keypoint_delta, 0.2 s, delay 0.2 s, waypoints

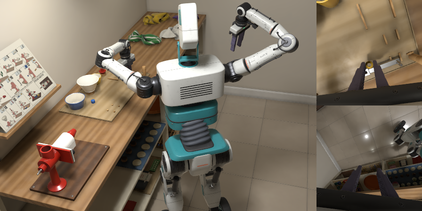R 388 945 1942, -7 96 29, -74 15 -66, 48. L -279 1209 2091, 1 100 2, 59 -2 81, 25. Base. Camera 1264, -4 56 82, 100 7 0

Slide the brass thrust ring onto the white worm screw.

R501500499 L498457438525487529538501541 B500500500
